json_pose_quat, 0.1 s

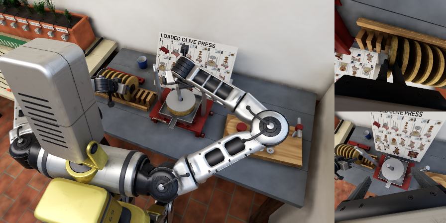R 460 -170 342, 54 20 -82, 35 -94 0, 110. L 559 155 124, 63 -11 -77, 17 98 0, 14. Base. Camera -142 -334 999, 55 22 -81, 25 -96 -9
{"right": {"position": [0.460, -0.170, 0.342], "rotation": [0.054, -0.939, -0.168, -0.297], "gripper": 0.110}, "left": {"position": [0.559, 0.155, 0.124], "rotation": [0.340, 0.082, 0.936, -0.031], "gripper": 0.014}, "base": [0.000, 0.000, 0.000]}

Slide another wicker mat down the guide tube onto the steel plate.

{"left": {"position": [0.559, 0.155, 0.127], "gripper": 0.000}}
